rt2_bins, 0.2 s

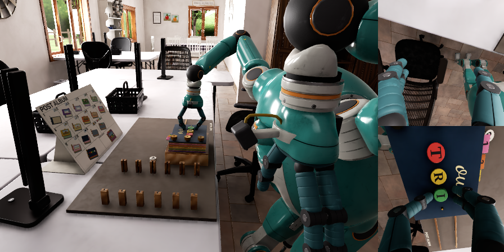R 312 -388 866, 6 2 -100, 96 -27 5, 38, tips 0 -24 143, 12 29 147, -12 32 147. L 319 424 1053, 0 0 -100, 0 -100 0, 126, tips 0 75 145, 12 -74 147, -12 -74 147. Base. Camera 488 671 1275, -15 -92 -35, -99 15 1

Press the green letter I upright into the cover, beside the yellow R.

0 128 128 131 128 128 128 156 128 134 127 128 127 128 128 126 128 128 128 128 128 128 128 0 128 128 128 128 128 128 128 128 128 128 128 128
